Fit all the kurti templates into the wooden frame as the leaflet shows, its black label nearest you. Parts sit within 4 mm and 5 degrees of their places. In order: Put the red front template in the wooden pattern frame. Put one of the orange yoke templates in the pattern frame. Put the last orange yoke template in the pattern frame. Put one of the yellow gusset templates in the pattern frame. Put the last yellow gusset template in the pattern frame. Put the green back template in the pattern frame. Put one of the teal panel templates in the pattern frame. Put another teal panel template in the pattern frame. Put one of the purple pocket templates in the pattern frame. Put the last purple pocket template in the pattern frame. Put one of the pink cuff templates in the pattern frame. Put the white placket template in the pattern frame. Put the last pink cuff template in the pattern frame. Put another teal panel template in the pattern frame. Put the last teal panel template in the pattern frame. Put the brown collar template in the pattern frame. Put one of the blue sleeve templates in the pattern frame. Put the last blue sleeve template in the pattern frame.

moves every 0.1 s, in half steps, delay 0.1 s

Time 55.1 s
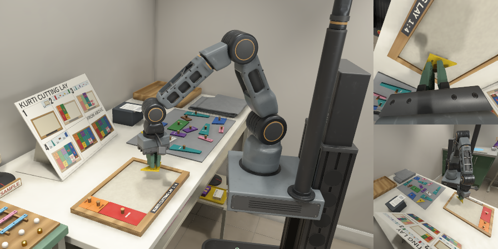C524 R475651493501600501411501454010e540551513

R485508370499530502500
R488510381499528502500
R488510402498524499500
R490510430498516499500
R492512456498510499500
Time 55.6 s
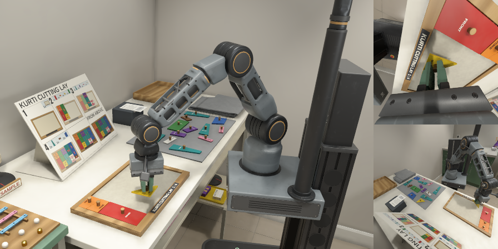C524 R473653463501600501402501478010e534559500

R496520478500506500500
R498532491
R499532498
hold
hold
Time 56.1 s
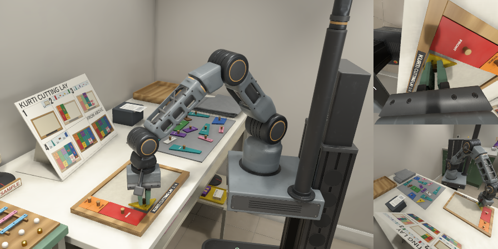C524 R472659458501600501402501481010e531562497

hold
R500500500
hold
R501500498
R501502496
R501504498
R501506498
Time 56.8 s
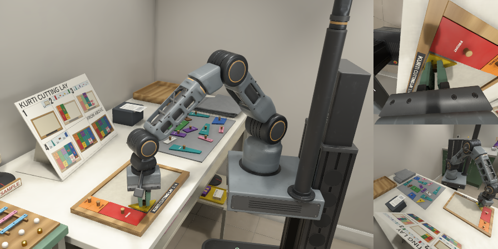C524 R472660458501600501402501481010e531562496

R501506498
R501506496
R501506498
R500504500
hold
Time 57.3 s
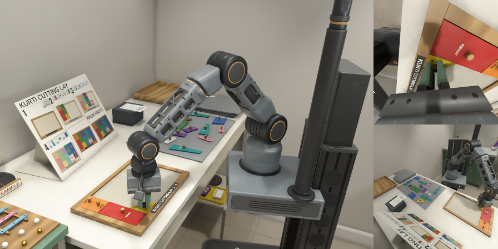C524 R473661457500600500402500481010e531563496

hold
R500502500500500500515
hold
hold
hold
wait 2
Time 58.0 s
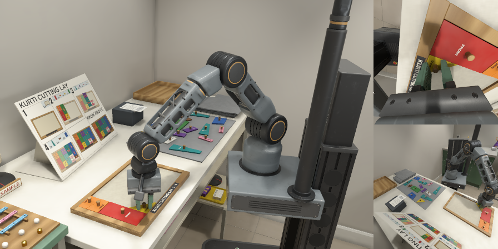C524 R473661457500600500402500481025e531563496

R500490500
R500470500
R499462510500496500500
R497470524500490500500
R496482547500482500500
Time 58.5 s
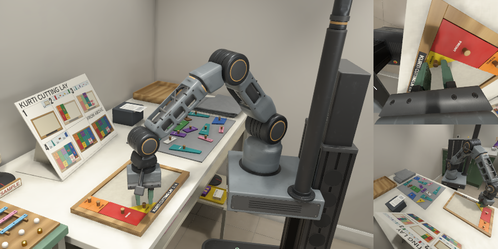C524 R472656459500600500402500479025e533560498

R495486572498472499500
R494488596498464499500
R493490613500458500500
R493492621500454500500
R491494625500452500500
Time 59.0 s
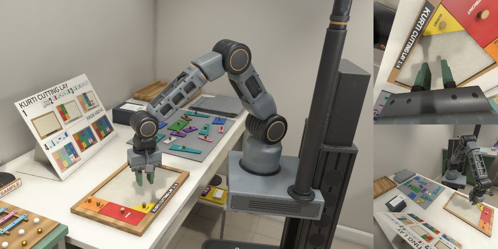C524 R471652482500600500414500450025e536554511

R489496626502452501500
R489498624502452501500
R491498625500454500500
R491500627500454500500
R491502627502452501500
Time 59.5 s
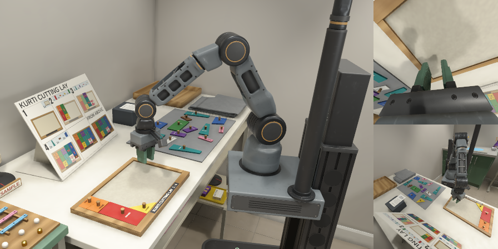C524 R468651517500600500443500418025e536552524

R489502624502452501500
R489504624500452500500
R489506626500454500500
R489506626502454501500
R489506626502452501500
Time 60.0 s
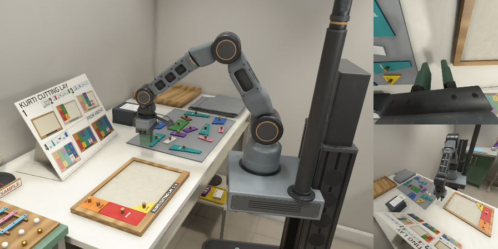C524 R465652551500600500484500401025e533555537

R489510626500452500500
R489512626500452500500
R490514614502458501500
R492514594502466501500
R495516565502474501500
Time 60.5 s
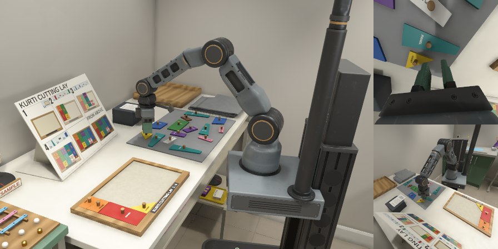C524 R462655583500600500526500403025e527563551

R494516540502482501500
R496510520
R498504508500498500500
R499500502
hold
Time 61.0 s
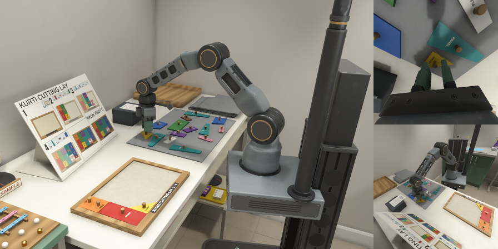C524 R462658591500600500537500407025e526566554

hold
R494502500
R489504501499500502500
R494512500
R498518499
R500522500
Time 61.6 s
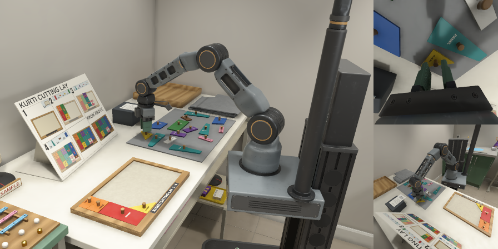C524 R460660591500600500537500407025e524567555

R500520500
R500512500
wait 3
R500500500500500500475
hold
hold
